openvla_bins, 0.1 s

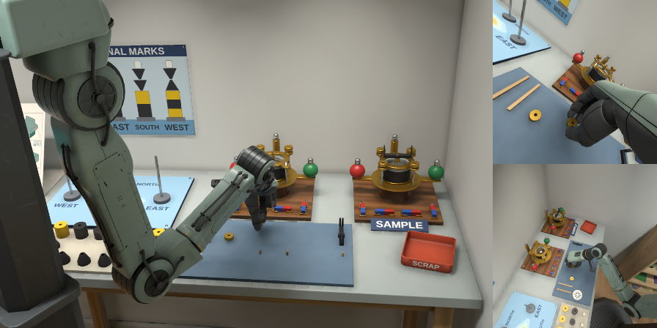R 30 148 1484, 6 88 46, 12 -47 88, 16, tips 19 38 149, 31 73 151, 8 73 150, -13 52 68. Base. Camera 878, -6 -89 -46

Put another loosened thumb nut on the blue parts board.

127 137 128 128 129 128 4 128 128 128 128 128 128 128 128 128 128 128 128 128 128 128
